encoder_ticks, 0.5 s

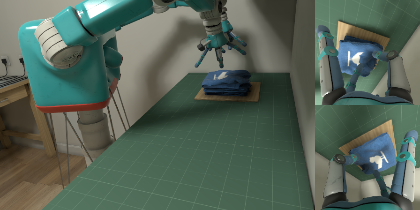R joints 116 24 -109 71 122 -53 -24, 552 17 163, 19 20 -96, 9 97 22, 46, tips 0 -32 122, 93 0 111, 0 28 122, -95 0 110. L joints 105 40 -98 62 -69 72 79, 623 175 179, 17 -5 -98, 77 63 10, 32, tips 0 24 122, 94 0 111, 0 -21 121, -95 0 109. Torso joints 378. Base. Camera 305 -949 393, -2 93 -37, 99 -2 -11
3371,2322,811,2856,3440,1441,1775,46,0,-32,122,93,0,111,0,28,122,-95,0,110,3243,2505,927,2755,1264,2864,2943,32,0,24,122,94,0,111,0,-21,121,-95,0,109,378,0,0,2048

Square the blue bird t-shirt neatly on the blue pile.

3346,2274,811,2770,3431,1407,1736,56,0,-35,123,97,0,108,0,35,123,-96,0,108,3204,2468,939,2685,1278,2845,2931,41,0,27,123,97,0,108,0,-27,123,-98,0,108,378,0,0,2048
